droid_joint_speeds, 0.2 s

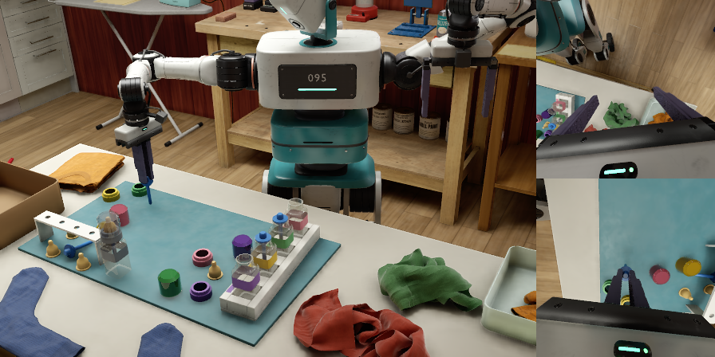R joints 100 117 -94 130 -90 97 -47, 225 -477 106, 0 0 -100, 87 -49 0, 15. L joints 6 120 28 118 -47 101 -141, 288 333 331, 0 0 -100, 0 100 0, 128. Torso joints 327. Base. Camera 1699 81 916, -87 -13 -48, -12 99 -5

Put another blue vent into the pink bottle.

[0.35, -0.27, 0.11, 0.13, 0.26, 0.40, 0.43, 0.91, -0.01, -0.01, -0.01, 0.03, -0.02, -0.02, 0.01, 0.00, 0.012, 0.000, 0.000, 0.00]
